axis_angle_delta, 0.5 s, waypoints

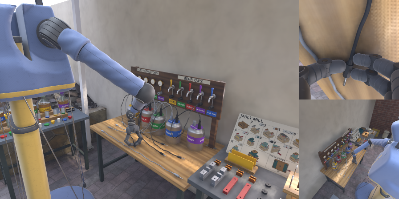R 563 -235 5, -1 -18 -98, 96 -28 4, 10, tips 0 -17 159, 15 16 160, -15 14 160. Base. Camera -210 -1355 845, 61 73 -31, 77 -63 2

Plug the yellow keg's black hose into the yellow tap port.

position: 0.0 0.0 0.0; gripper: 0.6; thumb: 0.0 0.1 -0.1; index: 0.0 -0.8 0.0; middle: 0.0 -0.1 -0.1
base: 0.0 0.0 0.0
